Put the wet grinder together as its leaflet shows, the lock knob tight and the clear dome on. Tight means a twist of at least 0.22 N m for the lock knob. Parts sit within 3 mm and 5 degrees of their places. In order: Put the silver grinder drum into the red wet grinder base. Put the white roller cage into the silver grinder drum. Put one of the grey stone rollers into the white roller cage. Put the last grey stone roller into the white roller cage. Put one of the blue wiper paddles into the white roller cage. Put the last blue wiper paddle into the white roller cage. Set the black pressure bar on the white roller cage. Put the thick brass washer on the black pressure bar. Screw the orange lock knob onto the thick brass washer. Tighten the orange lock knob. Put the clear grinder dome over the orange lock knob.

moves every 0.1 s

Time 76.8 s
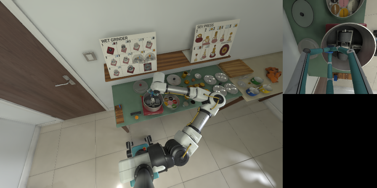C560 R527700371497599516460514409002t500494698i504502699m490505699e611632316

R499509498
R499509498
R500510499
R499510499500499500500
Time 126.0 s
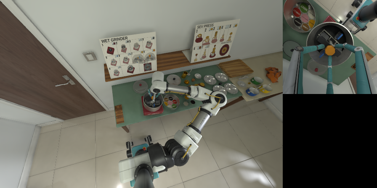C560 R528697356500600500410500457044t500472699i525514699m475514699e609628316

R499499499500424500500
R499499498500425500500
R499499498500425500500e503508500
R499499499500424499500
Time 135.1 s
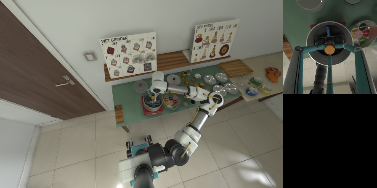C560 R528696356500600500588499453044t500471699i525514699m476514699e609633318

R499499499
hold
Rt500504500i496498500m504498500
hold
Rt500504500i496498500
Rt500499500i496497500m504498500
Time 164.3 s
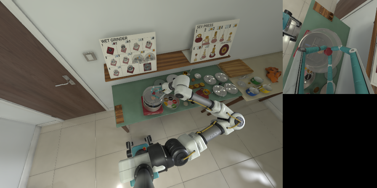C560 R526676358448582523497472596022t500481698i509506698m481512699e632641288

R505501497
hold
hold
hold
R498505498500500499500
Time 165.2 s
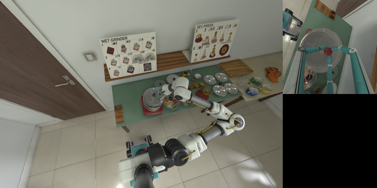C560 R526682357449583522497472596022t500481698i509506698m481512699e633643287

R498513498
R499510499
R499508499
R499508499
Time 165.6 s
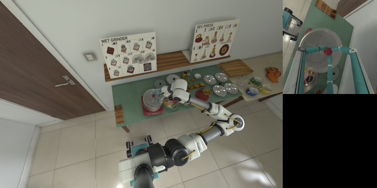C560 R526686357449583522497472596022t500481698i509506698m481512699e634645286

R499507498
R499506498
R499504499
R499502499i483493493m523487491
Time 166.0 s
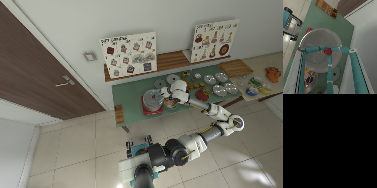C560 R526689357449583522497472596022t500481698i509506698m481512699e634645286

R499501499
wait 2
Rt500507498i491496497m511493496
Rt500499500i499500500m500499500
Ri501500500m499500500
Rt500498500i501500500m499500500
Rt500498500i501501500m499501500
Rt500497500i502501500m498501500
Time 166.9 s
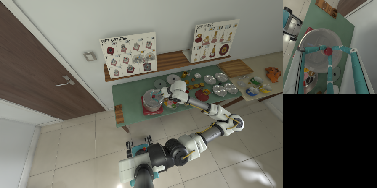C560 R526689357449583523497472596028t500478698i512508699m479514699e634645286

Rt500494501i510506500m494503500
Ri512506500m495502500
Rm498500500
Rt500499500m501498500
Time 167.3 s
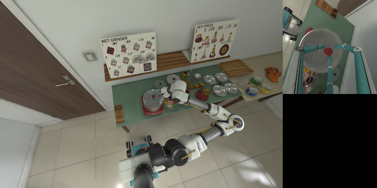C560 R526690357449583522497472596044t500473699i523514699m474516699e634645286

R499494498
R499486498m501499500
R500476498
R501467498
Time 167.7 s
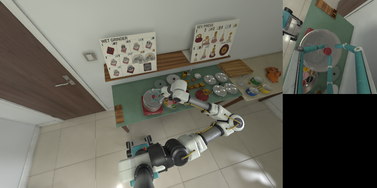C560 R526686357449583522497472596044t500472699i524514699m475514699e634645286

R506458496
R512449494
R517445491
R518446490
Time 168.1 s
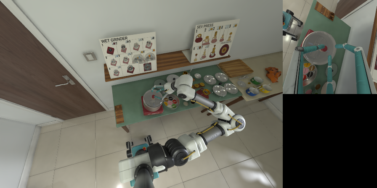C560 R529671356449583523497472596044t500472699i524514699m475514699e633642286

R516456491500500499500
R512468493
R507481495
R503490497
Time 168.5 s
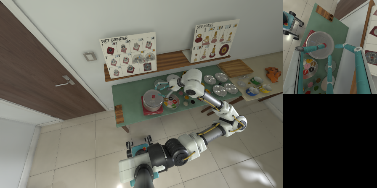C560 R534659353450583523497472596044t500472699i524514699m475514699e633640286

hold
hold
hold
hold
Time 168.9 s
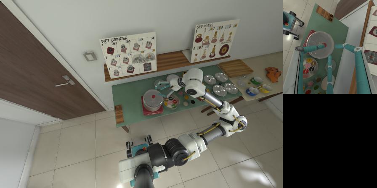C560 R535658353450584523497472596044t500472699i524514699m475514699e633640286

hold
hold
hold
hold
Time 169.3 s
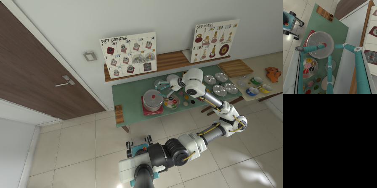C560 R535658353450584523497472596044t500472699i524514699m475514699e633640286

done
